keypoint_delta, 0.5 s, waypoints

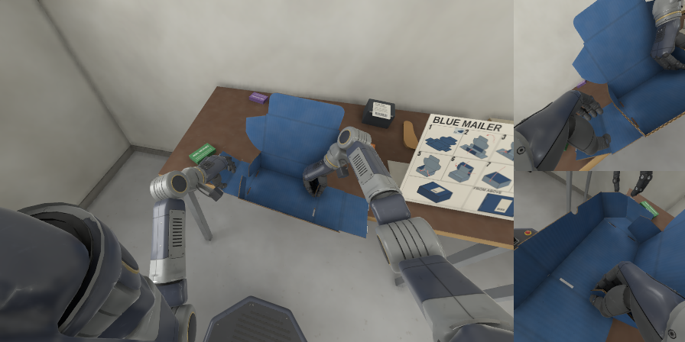R 211 638 409, 20 95 -24, -93 26 25, 0, tips 20 38 123, 20 52 125, 4 48 123, -12 44 120, -27 49 109. L -97 568 425, 25 93 25, -39 34 -86, 42, tips 15 -20 124, 21 -76 125, 4 -78 125, -12 -78 122, -28 -80 109. Base. Camera 1438, 0 78 62, 100 0 0

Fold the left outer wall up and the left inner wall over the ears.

R502521504503494482504495482t499527488i499486494m501496498r500499500l499500500 L538536588492496436493524453t500504500i500499500m500501501r500500500l500500500 B500500500
